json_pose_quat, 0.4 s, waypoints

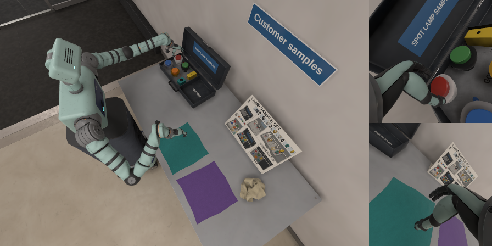R 466 -270 162, 0 -1 -100, 100 0 0, 66, tips 13 0 105, 18 78 106, 3 78 105. L 652 445 112, 0 0 -100, -100 -6 0, 61, tips 13 -3 104, 18 -76 105, 4 -76 105. Base. Camera 413 -684 1207, 10 42 -90, 96 -27 -2
{"right": {"position": [0.466, -0.270, 0.162], "rotation": [0.002, 0.708, 0.706, -0.002], "gripper": 0.066, "thumb": [0.013, 0.000, 0.105], "index": [0.018, 0.078, 0.106], "middle": [0.003, 0.078, 0.105]}, "left": {"position": [0.652, 0.445, 0.112], "rotation": [0.001, -0.727, 0.687, -0.001], "gripper": 0.061, "thumb": [0.013, -0.003, 0.104], "index": [0.018, -0.076, 0.105], "middle": [0.004, -0.076, 0.105]}, "base": [0.000, 0.000, 0.000]}

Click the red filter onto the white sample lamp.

{"left": {"position": [0.650, 0.445, 0.118], "rotation": [-0.001, -0.727, 0.687, -0.001], "gripper": 0.054, "thumb": [0.013, -0.009, 0.104], "index": [0.018, -0.070, 0.105], "middle": [0.004, -0.071, 0.105]}}
